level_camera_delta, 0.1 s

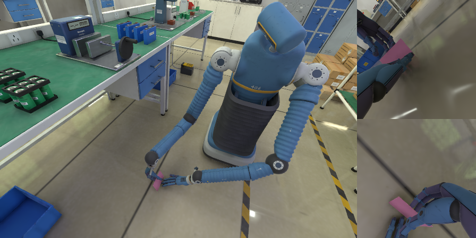R -66 1096 571, 56 82 -15, -76 57 30, 46, tips 15 11 144, 23 72 142, 6 72 142, -10 73 137. L 94 1207 576, -11 99 1, 99 11 -10, 31, tips 62 -120 83, 27 -161 111, 5 -172 117, -18 -162 112. Camera 1181, 5 67 75, 100 -8 0

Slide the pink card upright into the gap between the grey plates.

R504506501499499507501t500501500i500500500m500500500r500500500 L507499499500500499499t500500501i500500500m500503503r500500501
